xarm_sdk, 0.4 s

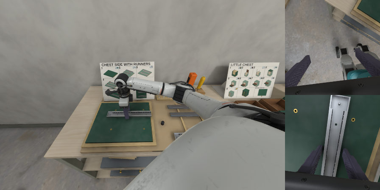R 516 -228 841, 0 0 -100, 79 -61 0, 58. L 330 240 1146, 0 0 -100, 0 -100 0, 128. Base. Head -39 41. Camera 136 -53 1361, 59 -47 -66, -63 -78 0
right.set_servo_cartesian([516.2, -228.0, 840.9, -180.0, 0.2, 52.3])
right.set_gripper_position(385)
left.set_servo_cartesian([329.8, 239.7, 1146.0, 180.0, 0.0, 0.1])
left.set_gripper_position(850)
base.move(0.0, 0.0, 0.0)
head.move(-38.8, 41.2)

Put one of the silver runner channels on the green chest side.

right.set_servo_cartesian([515.8, -228.2, 836.3, -180.0, 0.2, 52.4])
left.set_servo_cartesian([329.9, 239.6, 1145.9, 180.0, 0.0, 0.1])
base.move(-0.3, 0.0, 0.0)
